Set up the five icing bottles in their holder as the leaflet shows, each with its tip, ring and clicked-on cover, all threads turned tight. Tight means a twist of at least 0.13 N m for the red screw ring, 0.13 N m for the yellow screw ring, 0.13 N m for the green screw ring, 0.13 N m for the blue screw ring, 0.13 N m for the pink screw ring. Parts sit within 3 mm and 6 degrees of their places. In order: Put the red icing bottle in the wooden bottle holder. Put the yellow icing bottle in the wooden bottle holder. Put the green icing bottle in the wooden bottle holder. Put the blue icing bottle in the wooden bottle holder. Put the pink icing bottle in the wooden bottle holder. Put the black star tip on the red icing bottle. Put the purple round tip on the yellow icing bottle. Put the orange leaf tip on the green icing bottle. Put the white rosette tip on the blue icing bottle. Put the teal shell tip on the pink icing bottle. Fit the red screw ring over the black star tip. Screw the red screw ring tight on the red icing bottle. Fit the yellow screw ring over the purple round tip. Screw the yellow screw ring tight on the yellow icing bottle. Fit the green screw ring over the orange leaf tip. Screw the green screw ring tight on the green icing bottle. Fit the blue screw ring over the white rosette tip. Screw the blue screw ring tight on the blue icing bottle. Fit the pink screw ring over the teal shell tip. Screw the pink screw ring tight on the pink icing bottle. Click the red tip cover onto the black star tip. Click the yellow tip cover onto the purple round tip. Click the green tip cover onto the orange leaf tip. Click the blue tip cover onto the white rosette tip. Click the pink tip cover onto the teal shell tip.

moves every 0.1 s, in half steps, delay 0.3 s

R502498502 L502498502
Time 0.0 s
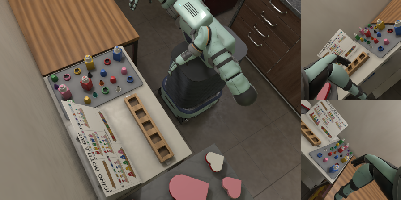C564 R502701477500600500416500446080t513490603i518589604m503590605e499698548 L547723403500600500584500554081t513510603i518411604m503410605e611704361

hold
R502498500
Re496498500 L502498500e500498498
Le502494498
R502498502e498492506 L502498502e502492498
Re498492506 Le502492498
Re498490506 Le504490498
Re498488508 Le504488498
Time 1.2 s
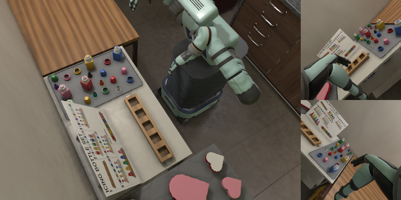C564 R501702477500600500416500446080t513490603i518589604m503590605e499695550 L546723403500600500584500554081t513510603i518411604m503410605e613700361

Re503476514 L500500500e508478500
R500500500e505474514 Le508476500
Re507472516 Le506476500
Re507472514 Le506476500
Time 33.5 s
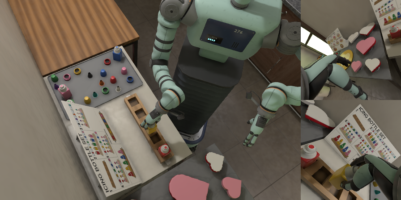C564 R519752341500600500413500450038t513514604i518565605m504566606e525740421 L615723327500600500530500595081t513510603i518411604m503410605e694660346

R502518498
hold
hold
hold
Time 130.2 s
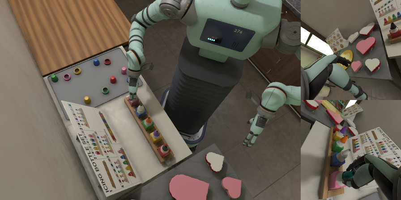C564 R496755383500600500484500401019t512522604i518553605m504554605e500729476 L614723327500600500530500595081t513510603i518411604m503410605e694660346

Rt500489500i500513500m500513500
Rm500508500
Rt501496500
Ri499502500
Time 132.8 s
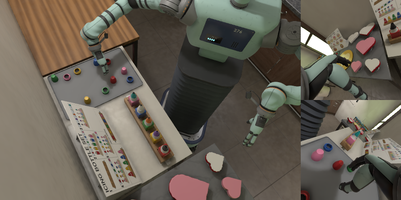C564 R454764428501600499545499411047t513509604i517569605m504569605e494708496 L614723327500600500530500595081t513510603i518411604m503410605e694660346

R508524540502488500500e510504503
R505514518
hold
R502498500
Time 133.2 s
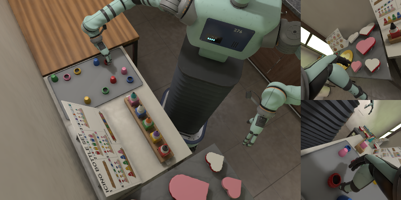C564 R456769446500600499560499420047t513509604i517569605m504569605e498707500 L614723327500600500530500595081t513510603i518411604m503410605e694660346

R502496500
hold
hold
hold
R502496500
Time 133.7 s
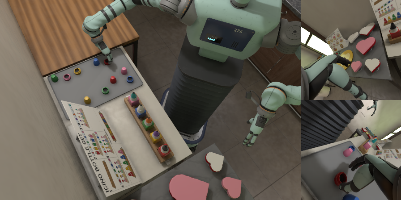C564 R456771448500600500562499422047t513509604i517569605m504569605e498707500 L614723327500600500530500595081t513510603i518411604m503410605e694660346

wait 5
R500512500
R498526500
R498528500502500502500
R500526500
R500520500
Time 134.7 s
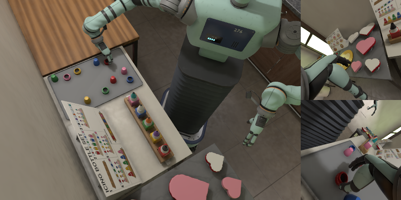C564 R456774448500600500562499422047t513509604i517569605m504569605e498708500 L614723327500600500530500595081t513510603i518411604m503410605e694660346

R500512500
hold
hold
hold
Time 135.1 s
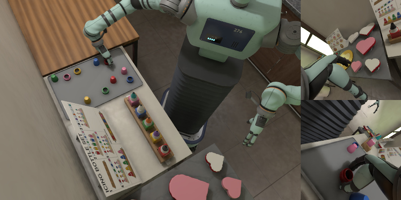C564 R455779448500600500562500422047t513509604i517569605m504569605e498711497 L614723327500600500530500595081t513510603i518411604m503410605e694660346

Rt500506500i500494500m500494500
Rt500512500i500489500m500489500
Rt500512500i500488500m500488500
Rt500503500i500498500m500499500
Rt501513497i500493498m500498498
Rt502524493i500486496m500495497
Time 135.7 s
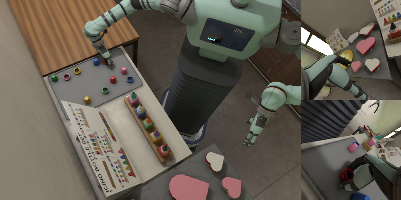C564 R456780448500600501562501422037t513514605i517564606m504564605e498712497 L614723327500600500530500595081t513510603i518411604m503410605e694660346

Rt502528490i500482494m500491497
Rt502526491
R504484498t503528490i499479493m500489497
R506458496500498500500i498479494
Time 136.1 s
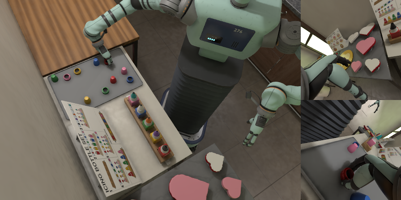C564 R456780448500600501562501422031t513518604i518562605m504561605e498712497 L614723327500600500530500595081t513510603i518411604m503410605e694660346

R513444481500496500500
R527446456500492500500
R538450438500488498500
R546454427498486498500
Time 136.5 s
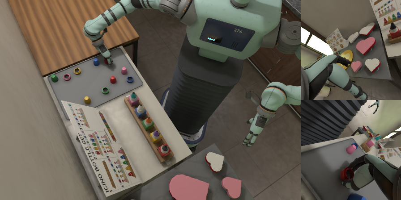C564 R456777448500600501562501422029t512519604i518561605m504561605e498709499 L614723327500600500530500595081t513510603i518411604m503410605e694660346

R549456421498484498500
R549456419500484500500e470500476
R549456419500484500500
R551458419498484498500
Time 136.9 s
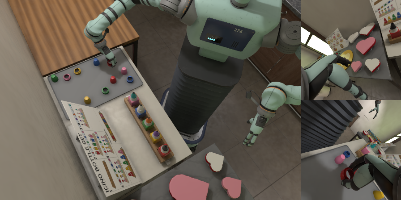C564 R464765435499600501569501427029t513518604i517561605m503560605e495705499 L614723327500600500530500595081t513510603i518411604m503410605e694660346

R551456419498484498500
R549456419498484498500
R549456419498484498500
R549456419498484498500e454500429
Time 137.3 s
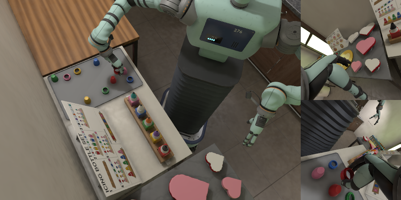C564 R474756417499600501577501437029t513518604i517561605m503560605e487704493 L614723327500600500530500595081t513510603i518411604m503410605e694660346

R551460417500484500500e457506420
R553468415500484500500
R553478413498484498500
R553486413498484498500
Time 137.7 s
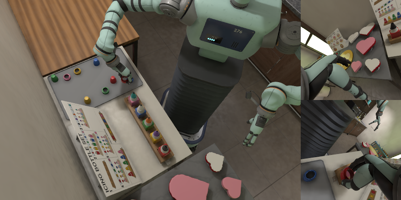C564 R485747399500600501585501447029t513518604i517561605m503560605e477703480 L614723327500600500530500595081t513510603i518411604m503410605e694660346

R553490413498482500500
R555490413498482500500e503526390
R555490413498484500500
R555490411498484500500
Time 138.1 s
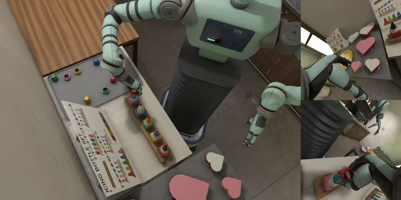C564 R497743380500600501591501458029t513518604i517561605m503560605e469705458 L614723327500600500530500595081t513510603i518411604m503410605e694660346

R555492411498482498500
R557492412498482498500
R555490413496484500500t501528490
R555490413496484500500e550500397
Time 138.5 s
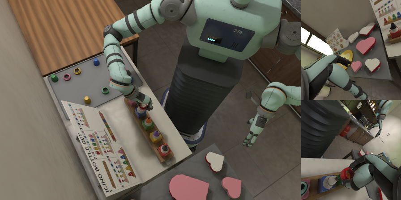C564 R508741360499600501595501470029t513518604i517561605m503560605e471709434 L614723327500600500530500595081t513510603i518411604m503410605e694660346

R555492413498484500500e558494396
R555492413498484502500e562484400
R551494419498484502500e565480410
R546498429498486500500
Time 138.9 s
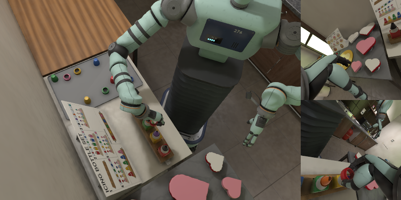C564 R520740341500600501599500483029t512518604i517561605m503560605e479710410 L614723327500600500530500595081t513510603i518411604m503410605e694660346

R535508448496490500500
R518522471496494500500
R507524490
R502510498
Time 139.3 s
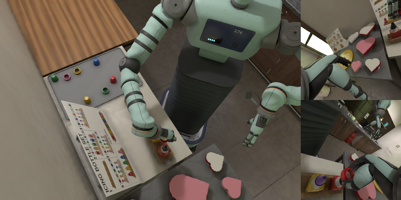C564 R531740323500600502600500495029t511518604i517561605m503560605e493705390 L615723327500600500530500595081t513510603i518411604m503410605e694660346

hold
hold
hold
hold
